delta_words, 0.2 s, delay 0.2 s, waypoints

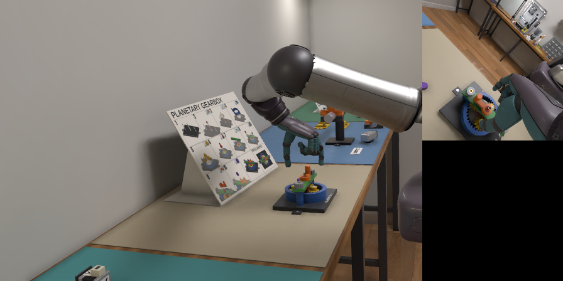R 225 358 1392, 2 100 4, 99 -1 -13, 49, tips 15 4 124, 15 91 126, 6 44 75, -10 40 66, -21 39 59. Camera 467, -2 20 98, 100 8 0

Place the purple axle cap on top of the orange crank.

R right 5 down 5 away 68 tipaway 9 ccw 15 close 25t500519500i500483499m500500500r500501499l500500500
